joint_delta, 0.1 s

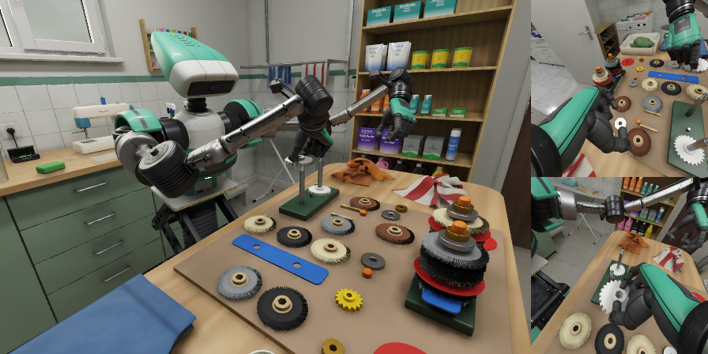R joints 95 11 -58 68 115 -99 -23, 452 53 211, -42 -4 -91, -9 100 0, 14, tips 18 26 107, 17 66 108, 6 45 63, -10 42 56, -22 42 51. L joints 88 47 -35 60 98 -103 -17, 566 311 231, -27 -32 -91, -74 67 -1, 24, tips 17 -20 106, 17 -74 108, 6 -44 74, -10 -40 66, -21 -39 60. Torso joints 214. Base. Camera 859 -481 413, -66 66 -35, 71 70 -3

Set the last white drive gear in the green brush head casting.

R499497499503498504503486t500507496i502492496m500500500r500500501l501499501 L500500500500500500500501i500500500m500500500r500500500l500500500
